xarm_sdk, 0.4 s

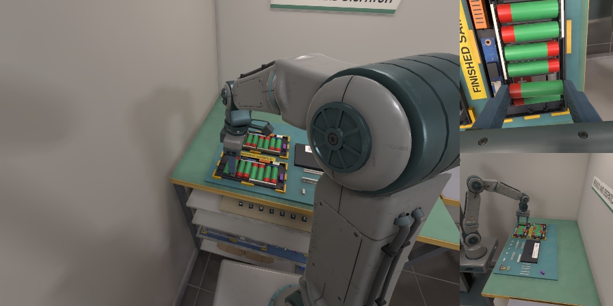R 412 225 54, -9 1 -100, -99 8 10, 64. Base. Camera 3 165 515, 69 13 -72, 18 -98 0
arm.set_servo_cartesian([412.1, 224.6, 53.6, 174.5, 0.2, -94.7])
arm.set_gripper_position(494)
base.move(0.0, 0.0, 0.0)

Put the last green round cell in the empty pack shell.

arm.set_servo_cartesian([411.7, 224.8, 45.0, 174.5, 0.2, -94.6])
arm.set_gripper_position(424)
